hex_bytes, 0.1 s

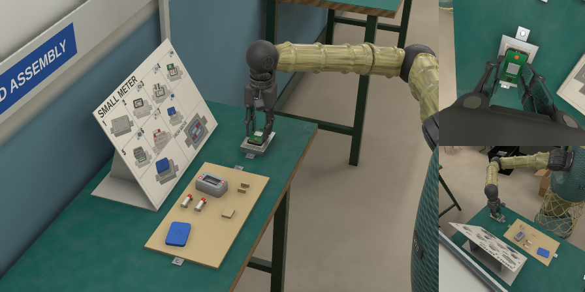R 101 1085 1602, -1 100 0, -92 0 38, 35. Camera 1936, -1 58 81, 100 1 0

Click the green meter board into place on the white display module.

7FF7FD822800800800C74
